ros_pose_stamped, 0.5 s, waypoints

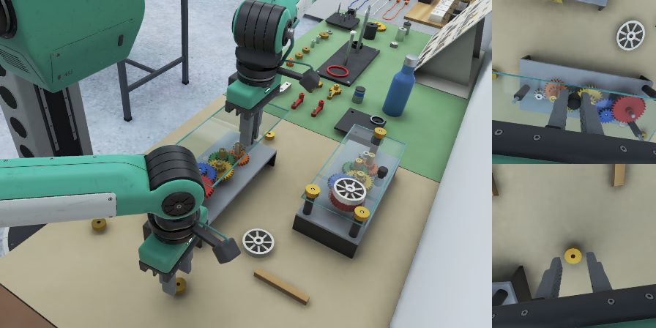R 595 -286 39, 0 1 -100, 11 -99 -1, 35. L 561 -27 148, 0 0 -100, 1 -100 0, 17. Base. Camera 843 -570 605, -35 67 -65, 85 52 9
right_pose: {position: {x: 0.5955, y: -0.2856, z: 0.0390}, orientation: {x: -0.998, y: -0.057, z: 0.002, w: 0.003}}
right_gripper: {position: 0.0345}
left_pose: {position: {x: 0.5606, y: -0.0271, z: 0.1476}, orientation: {x: -1.000, y: -0.003, z: 0.002, w: 0.002}}
left_gripper: {position: 0.0167}
base: {forward: 0.0000, left: 0.0000, turn_left: 0.000}

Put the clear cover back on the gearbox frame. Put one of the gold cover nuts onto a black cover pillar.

right_pose: {position: {x: 0.5957, y: -0.2849, z: 0.0399}, orientation: {x: -0.998, y: -0.056, z: 0.001, w: 0.003}}
left_pose: {position: {x: 0.5582, y: -0.0567, z: 0.1330}, orientation: {x: -1.000, y: -0.002, z: 0.001, w: -0.001}}
left_gripper: {position: 0.0002}
